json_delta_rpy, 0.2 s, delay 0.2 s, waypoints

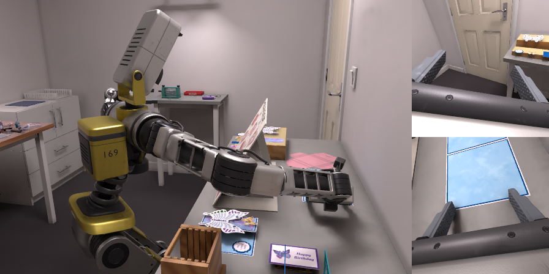R 458 -458 15, 58 57 -58, 70 -71 0, 90. L 349 537 219, 96 -26 -7, -27 -90 -34, 110. Base. Camera -339 -1056 488, 51 81 -28, 84 -54 -2

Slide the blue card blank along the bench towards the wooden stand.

{"right": {"position": {"x": 33.3, "y": 32.3, "z": -2.0}, "rotation": {"roll": 0.0, "pitch": 0.0, "yaw": -0.6}}, "left": {"position": {"x": 0.2, "y": -0.3, "z": -0.1}}, "base": {"forward": 0.2, "left": 0.2, "turn_left": 0.0}}
